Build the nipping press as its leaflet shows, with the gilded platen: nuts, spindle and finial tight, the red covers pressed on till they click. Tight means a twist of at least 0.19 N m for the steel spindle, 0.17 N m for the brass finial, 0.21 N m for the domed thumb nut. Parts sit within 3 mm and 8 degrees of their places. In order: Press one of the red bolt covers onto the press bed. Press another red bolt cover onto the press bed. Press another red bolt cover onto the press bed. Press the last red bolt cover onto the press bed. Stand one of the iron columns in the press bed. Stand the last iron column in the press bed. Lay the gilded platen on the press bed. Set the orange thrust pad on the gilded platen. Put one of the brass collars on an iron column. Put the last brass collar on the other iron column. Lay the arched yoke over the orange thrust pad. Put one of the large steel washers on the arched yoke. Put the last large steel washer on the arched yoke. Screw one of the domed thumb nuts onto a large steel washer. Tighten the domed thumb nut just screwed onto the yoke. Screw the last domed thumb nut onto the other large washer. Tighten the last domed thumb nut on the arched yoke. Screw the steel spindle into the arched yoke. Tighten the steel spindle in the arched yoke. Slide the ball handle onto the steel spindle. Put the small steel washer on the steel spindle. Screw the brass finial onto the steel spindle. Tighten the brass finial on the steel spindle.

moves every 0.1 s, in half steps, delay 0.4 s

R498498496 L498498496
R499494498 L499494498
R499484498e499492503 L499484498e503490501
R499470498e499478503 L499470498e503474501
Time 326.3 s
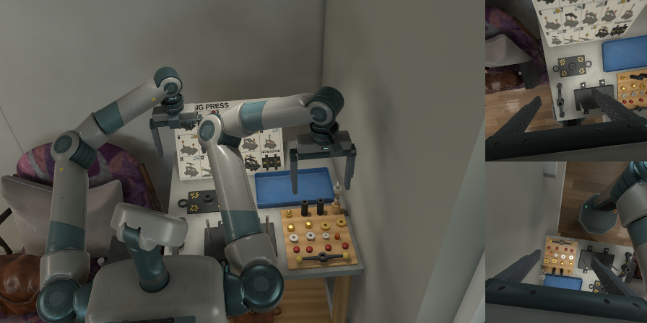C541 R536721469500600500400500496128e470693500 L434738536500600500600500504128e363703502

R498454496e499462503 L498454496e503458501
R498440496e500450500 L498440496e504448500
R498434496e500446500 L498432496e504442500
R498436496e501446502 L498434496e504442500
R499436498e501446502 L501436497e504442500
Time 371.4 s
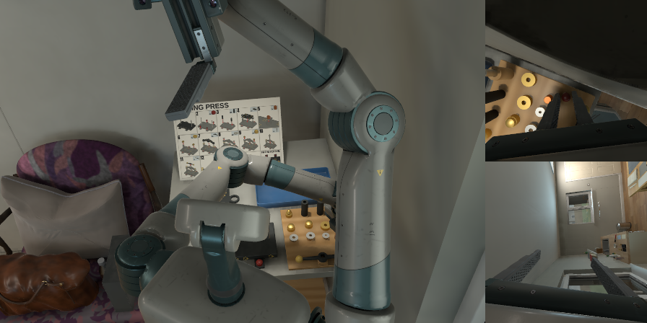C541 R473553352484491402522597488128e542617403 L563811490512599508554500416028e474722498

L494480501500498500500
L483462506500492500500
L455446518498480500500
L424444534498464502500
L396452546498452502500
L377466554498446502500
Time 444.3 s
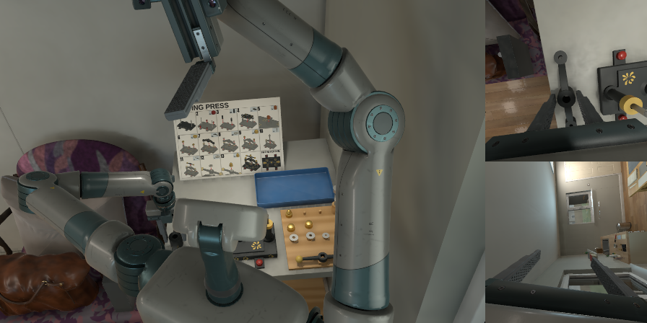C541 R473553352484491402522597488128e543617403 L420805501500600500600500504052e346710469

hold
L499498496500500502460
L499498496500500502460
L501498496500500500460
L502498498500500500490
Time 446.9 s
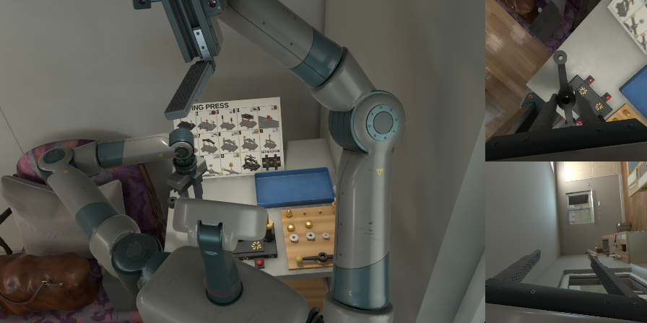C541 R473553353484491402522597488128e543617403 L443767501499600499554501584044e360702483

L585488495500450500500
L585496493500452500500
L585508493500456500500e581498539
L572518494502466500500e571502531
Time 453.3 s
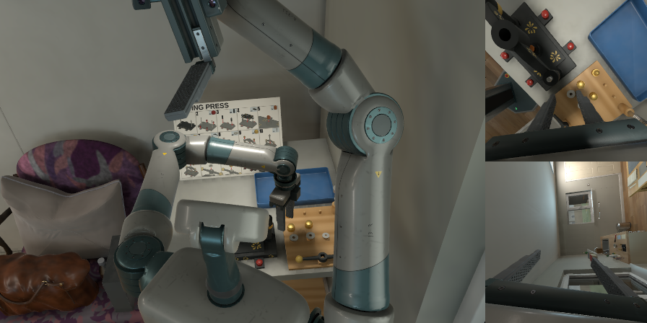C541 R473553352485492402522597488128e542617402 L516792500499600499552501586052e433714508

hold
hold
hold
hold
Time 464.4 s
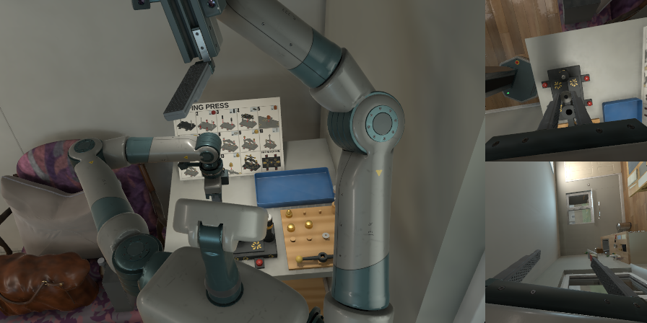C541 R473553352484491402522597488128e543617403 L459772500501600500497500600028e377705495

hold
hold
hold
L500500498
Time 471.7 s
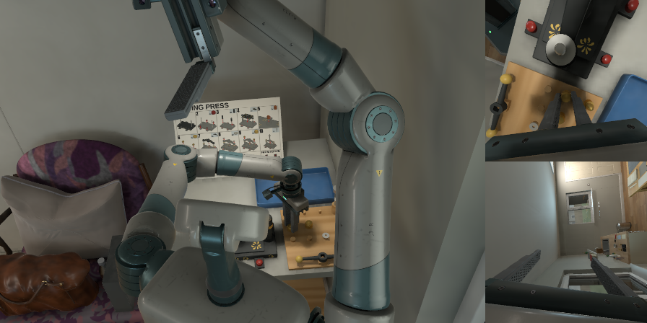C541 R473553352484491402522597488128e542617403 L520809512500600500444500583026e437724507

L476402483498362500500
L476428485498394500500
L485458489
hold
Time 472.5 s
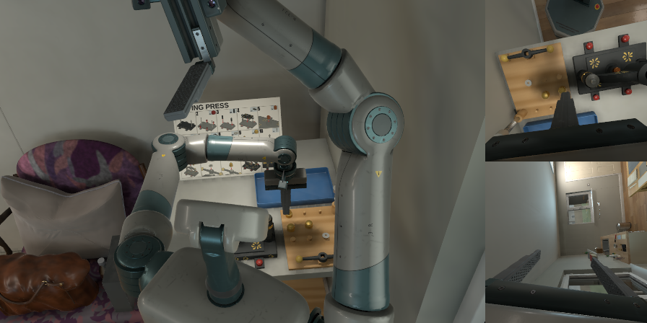C541 R473553352484492402522597488128e542617403 L515787510500600500400500498000e431714508

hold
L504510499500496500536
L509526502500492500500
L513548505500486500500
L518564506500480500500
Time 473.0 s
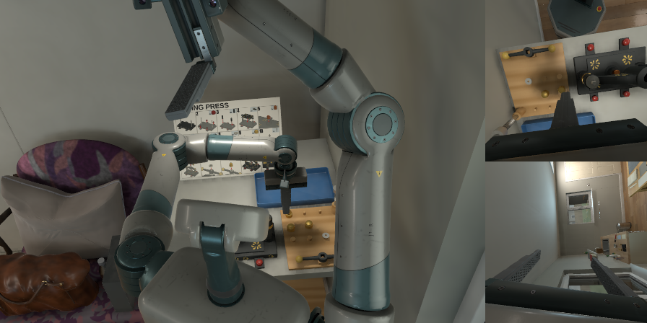C541 R473553352484491402522597488128e542617403 L515786510500600500400500496000e431714508

L518572508502478500500
L516572507502478500500
L513558505502484498500
L509542502
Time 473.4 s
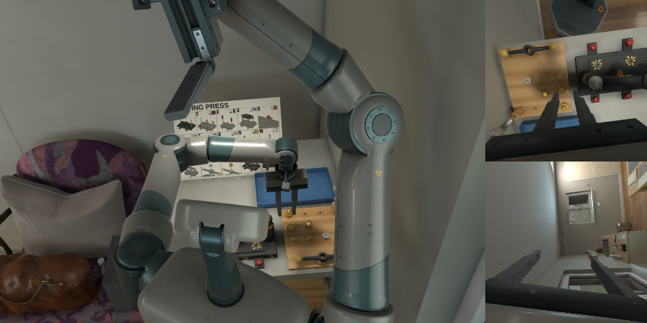C541 R473553352484492402522597488128e542617403 L516790510499600500400499492036e432716508

L504524499
L502512498500498500500
L502502498
hold
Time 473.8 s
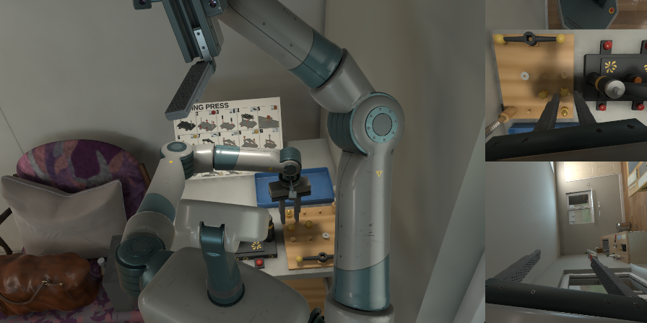C541 R473553352484491402522597488128e542617403 L519801512500600500402500481036e435723507

hold
L502498498
L502502498
L502508498502500500500
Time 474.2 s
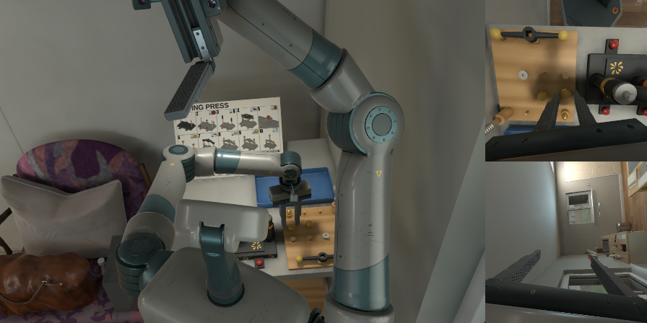C541 R473553352484492402522597488128e542617403 L519804512500600500402500479036e435725507

L502512498
L501512496
L501512496
L501514496
L502514498
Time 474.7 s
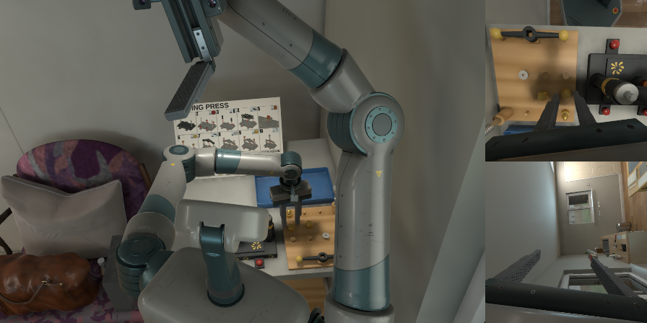C541 R473553352484491402522597488128e542617403 L519805512500600500402500479036e436725507

L500512498
L500508498
hold
hold
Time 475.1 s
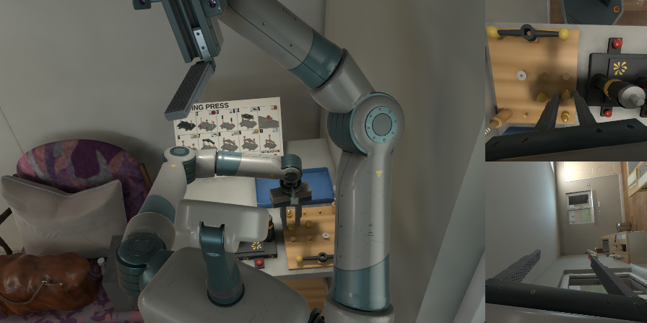C541 R473553352484491402522597488128e542617403 L519807512500600500402500479036e436726507

hold
L502498498500500500464
hold
hold
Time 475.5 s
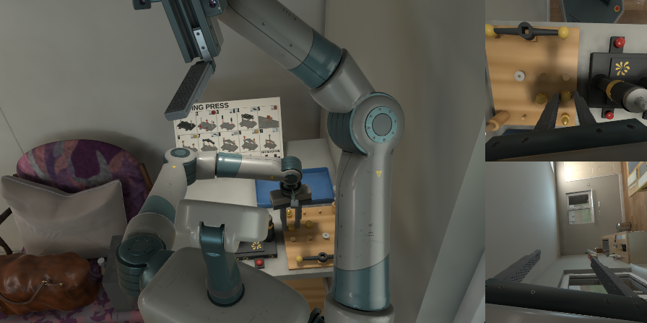C541 R473553352484491402522597488128e542617403 L519809512500600500402500479036e436727506

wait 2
L500482498500496500500
L500462498500490500500
L497432495500474500500
L490406492500456500500
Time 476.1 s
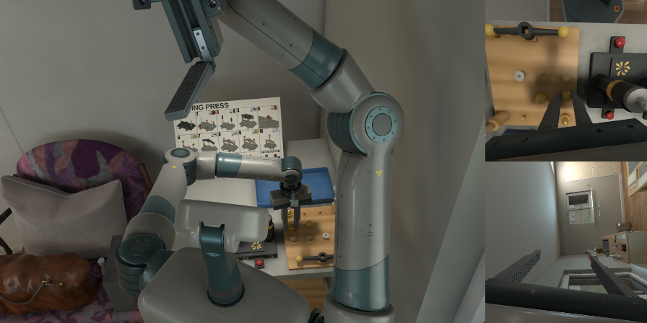C541 R473553352484491402522597488128e542617403 L519809512500600500402500479027e436727506

L480386486500440502500e477444509
L469374480500432502500e469438509
L452378470500428502500e457438508
L436388463500426500500e444446505
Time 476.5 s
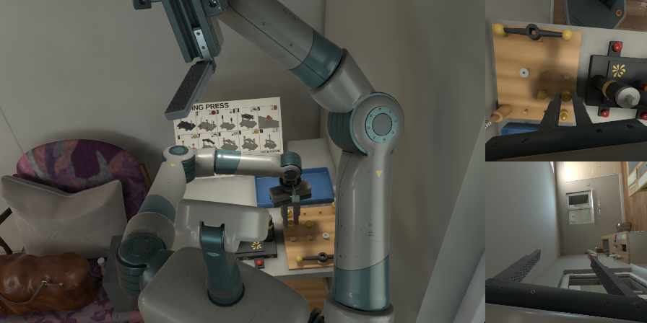C541 R473553353484491402522597488128e542617403 L519803512500600500404500471027e435725507

L424410456498432500500e431454501
L420434454498440500500e430472497
L432464460498458502500e444486496
L450488468498476502500e460496497
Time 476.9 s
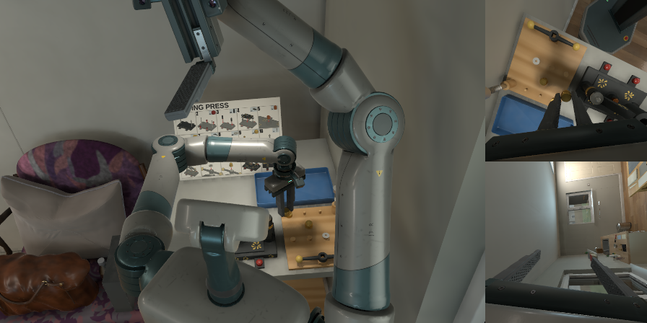C541 R473553352484491402522597488128e542617403 L514784509500600501421501438027e430716508

Re501504504 L471502480
hold
hold
hold
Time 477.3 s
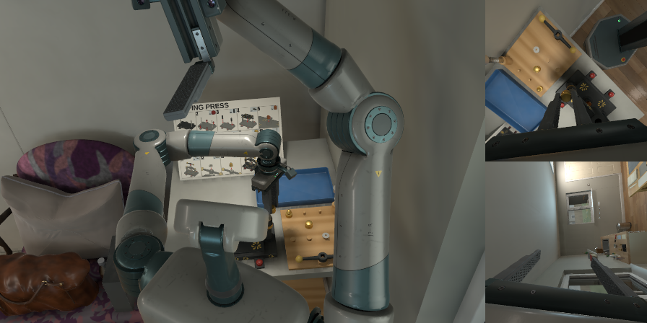C541 R473553352484491402522597488128e542617403 L502775503500600501444501417027e419710508

hold
hold
L500500498500490500500
L500504498500482500500
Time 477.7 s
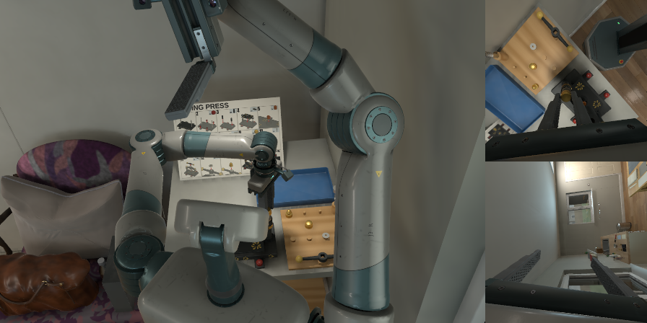C541 R473553352484491402522597488128e542617403 L500775501499600500446500416027e416710508

L500508498500482500500
L501510496
L501512496
L501512496
L502510498
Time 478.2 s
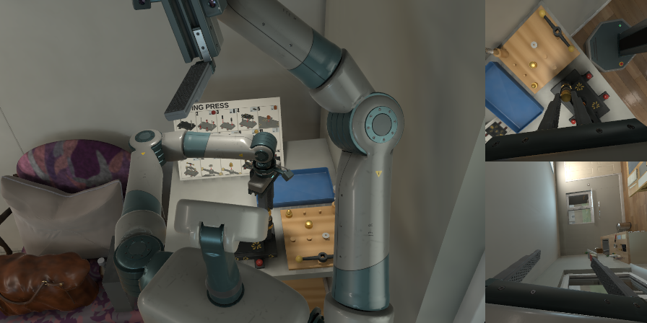C541 R473553352484491402522597488128e542617403 L499776501500600500451500413027e416710508

L502506498
hold
hold
hold
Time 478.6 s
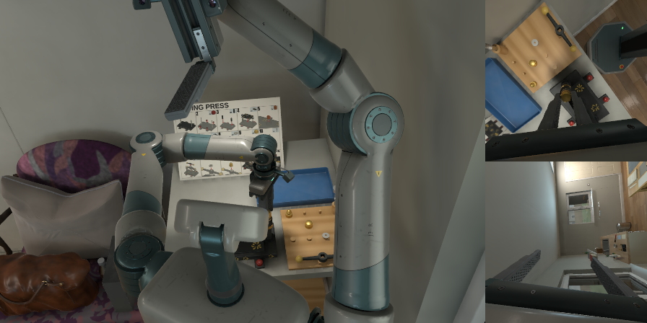C541 R473553352484491402522597488128e542617403 L499778501499600500454500411027e416711508

hold
L502502498500522500500
L502502498500548500500
L502502498500586500500
L502502498500618500500
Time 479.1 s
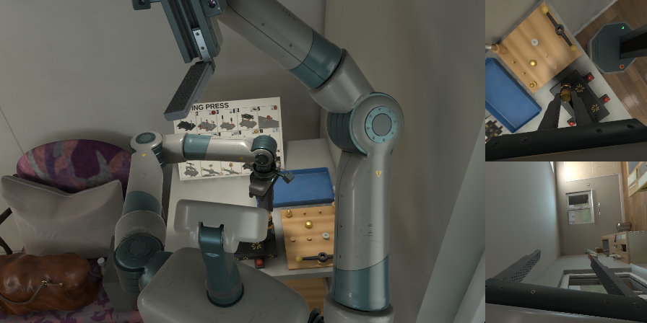C541 R473553352484491402522597488128e542617403 L499779501499600500454500411027e416712508

L502502498500638500500
L502502498500648500500
L502502498500652500500
L502502498500654500500e498492500
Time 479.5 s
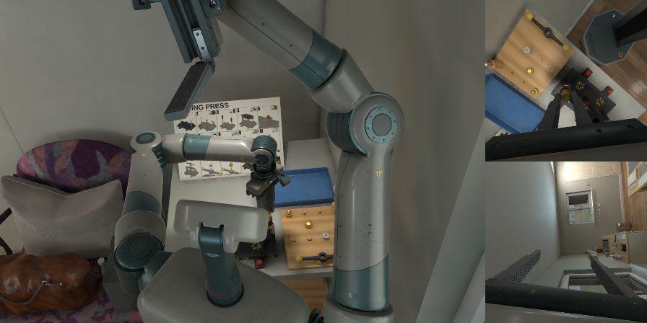C541 R473553352484492402522597488128e542617403 L499779501499600500424500434027e416712508

L502502498500654500500
L501502496500654500500
L501502496500654500500
L501502496500654500500
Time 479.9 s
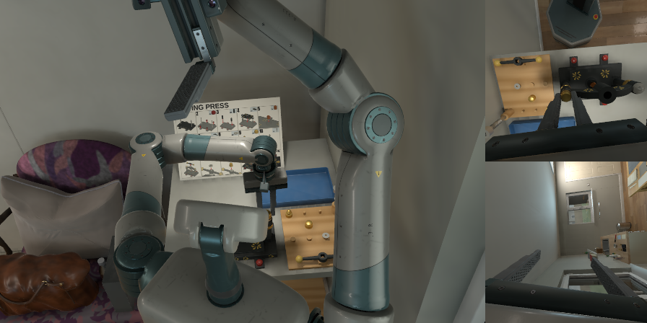C541 R473553352484491402522597488128e542617403 L499779501500600500400500510027e415711508

L501502496500654500500
L501502496500654500500e500496500
L501502496500654500500
L501502496500654500500
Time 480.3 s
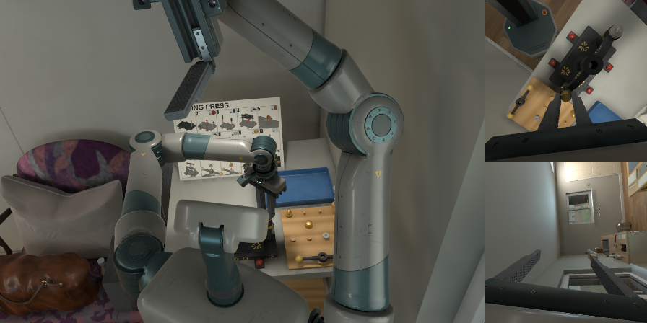C541 R473553352484491402522597488128e542618403 L499779501500600500433500574027e415711508

L501502496500654500500
L501502496500654500500
L501502496500654500500e504494501
Re500502502 L501502496500654500500
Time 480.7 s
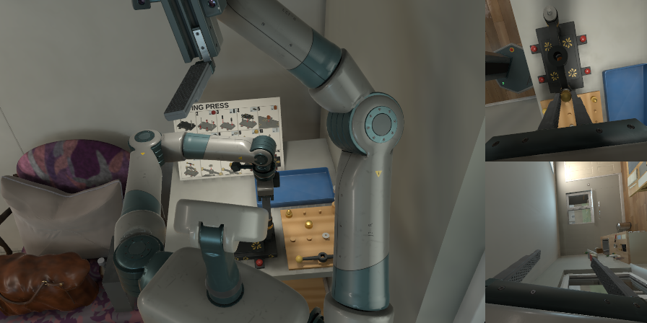C541 R473553352484491402522597488128e542617403 L499779501501600500510500600027e415710508

L501502496500654500500
L502502498500654500500
L502502498500654500500
L502502498500654500500
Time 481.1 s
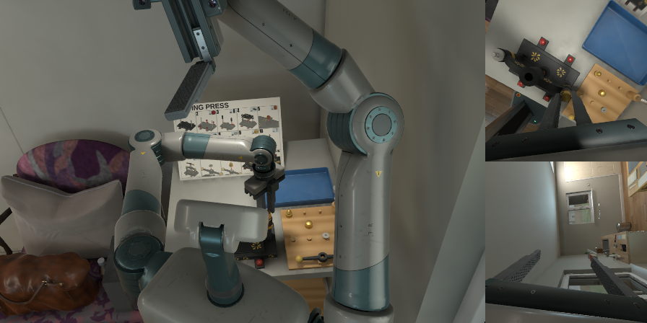C541 R473553352484492402522597488128e542617403 L499779501500600500580500559027e415710508

L502502498500654500500
L502502498500654500500
L502502498500654500500
L502502498500646500500e504496501
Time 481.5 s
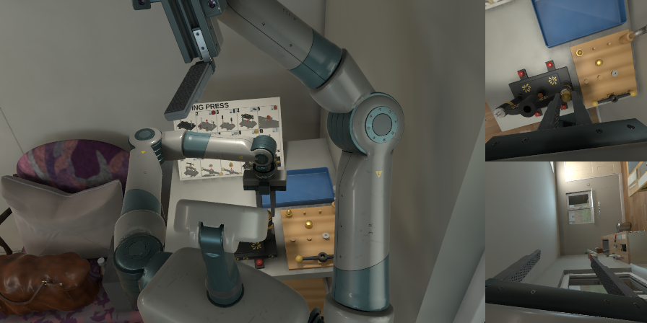C541 R473553352484491402522597488128e542617403 L499779501500600499595500470027e415708508

Re501502504 L502502498500608500500
L502502498500564500500
hold
hold
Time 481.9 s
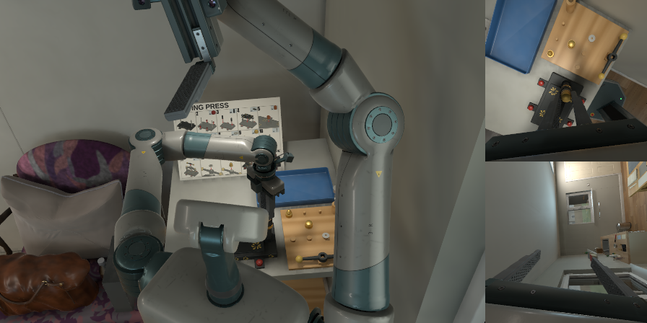C541 R473553352484492402522597488128e542617403 L499779501499600499542500409027e416708508

hold
hold
L502498498
hold
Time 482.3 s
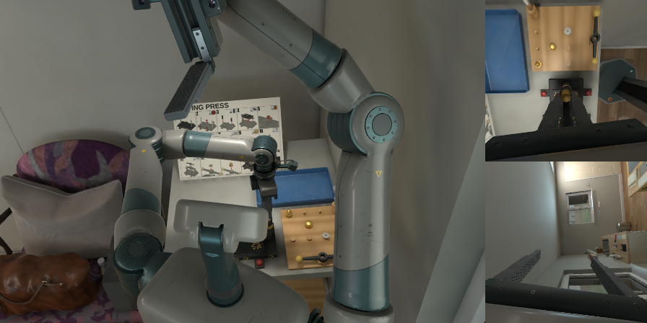C541 R473553352485491402522597488128e542617403 L499779501499600500516500401027e416707508

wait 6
L502498498500496500510
L502500498500478500508
L502500498500452500500
L499500496502416500500
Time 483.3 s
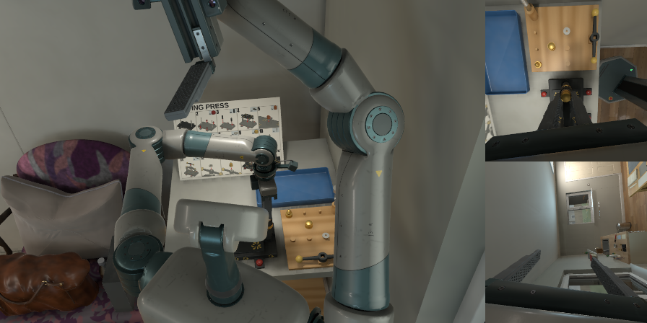C541 R473553352484491402522597488128e542617403 L499779501499600500515500401027e416707508

L499500496502384500500
L499500496502362500500
L499498496500352500500e500502500
L502498498500350500500
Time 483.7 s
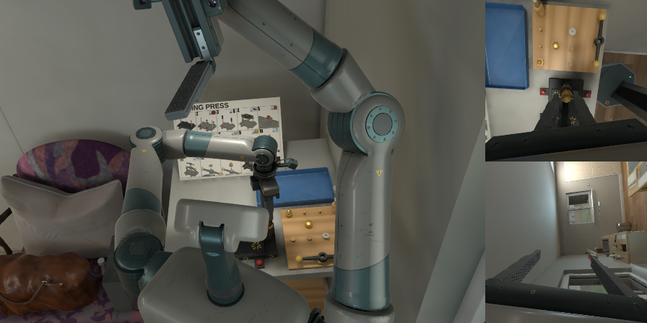C541 R473553352484491402522597488128e542617403 L500779502499600499530500405035e416707508

L502498498500348500500
L502498498500348500500
L501498496500348500500
L502496498502348500500e500502500
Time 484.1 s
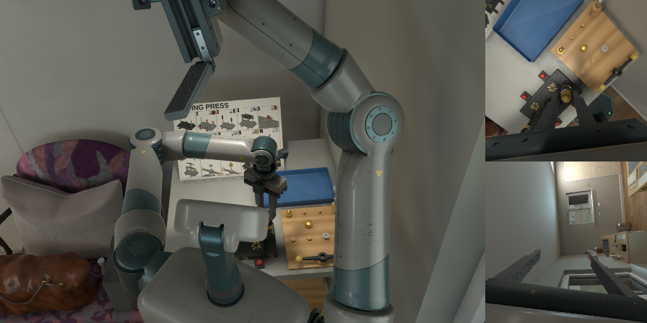C541 R473553352484492402522597488128e542617403 L499779501499600500586500450035e415708508

L502496498502348500500
L502498498502348500500
L501498496500348500500
L501498496500348500500e500504500
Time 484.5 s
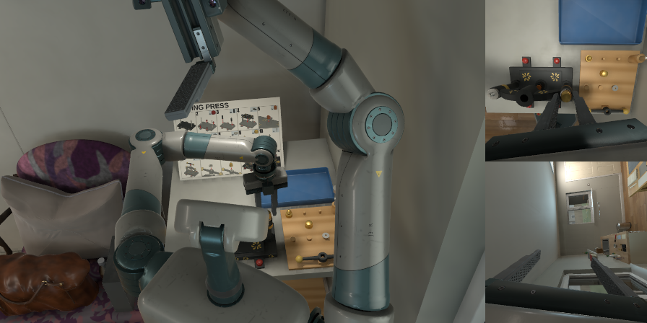C541 R473553352484491402522597488128e542617403 L499779501500600499592501540035e415709508

L500498498500346500500
L500498498502346500500
L500498498502346500500e500504500
L501498496500348500500
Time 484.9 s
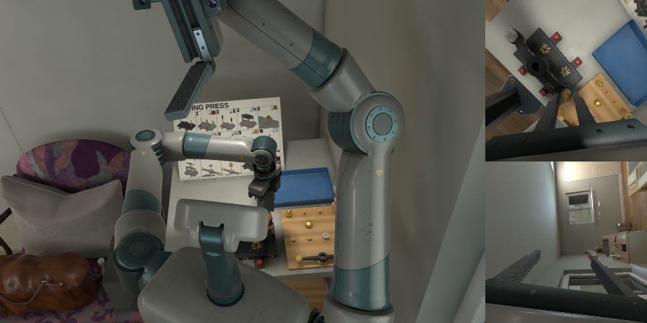C541 R473553352484491402522597488128e543617403 L500779501500600500542500591035e415709508

L501498496500348500500
L502498498500348500500
L502498498500348500500e500504500
L500496498500348500500
